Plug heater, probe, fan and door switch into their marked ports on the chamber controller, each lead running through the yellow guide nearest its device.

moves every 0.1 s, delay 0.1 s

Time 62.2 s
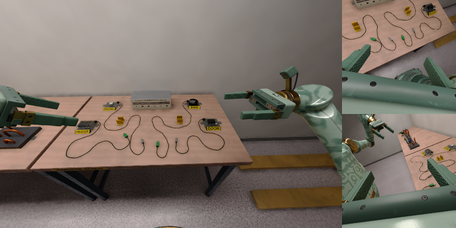C542 R546554320400509501502515599110e620582257 L430552306541573554582497443110e363557238

B532485472
B533484471
B533484470
B533484470
R501500500 B532485471
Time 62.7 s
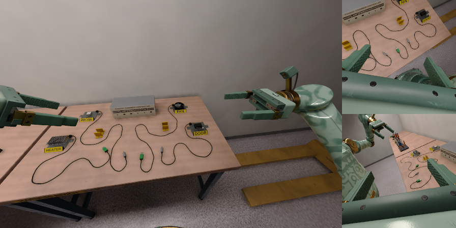C542 R546554320400508501502515599110e620582257 L430552306541573554582497443110e363557238

B530486473
B529487474
B527488476
B524489479
B521490482
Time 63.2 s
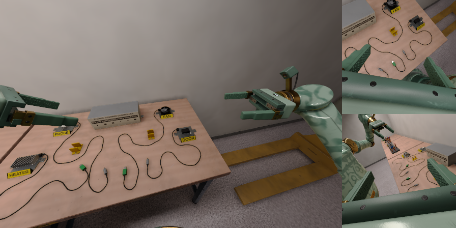C542 R546554320400508501502515599110e620582256 L430552306541573554582497443110e363557238

B517492485
B514494488
B509495491
B506497495
hold
